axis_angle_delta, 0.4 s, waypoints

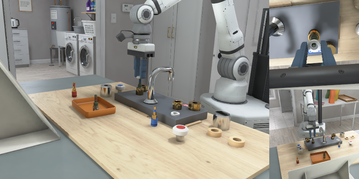R 535 115 922, -1 0 -100, 41 -91 -1, 26. Camera 765 1055 1117, -21 -94 -26, -98 21 3

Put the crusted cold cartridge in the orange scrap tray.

position: 3.2 -0.7 0.4; rotation: -0.22 0.98 -0.02 0.2; gripper: 0.0
